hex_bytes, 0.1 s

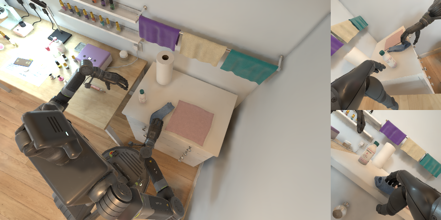R -16 1074 369, 19 78 60, 23 -63 74, 68, tips 15 5 124, 21 89 126, 4 88 125, -12 88 122, -28 90 109. L -256 965 576, 18 98 -1, -98 18 6, 96, tips 15 12 123, 21 -106 124, 4 -106 125, -13 -107 122, -28 -104 102. Base. Camera 1397, 4 91 41, 100 -5 0

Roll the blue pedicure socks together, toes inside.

8007F08248008008004A3800800800800800800800800800800800800800800800800800800800800800000800800800800800800800800800800800800800800800800800800
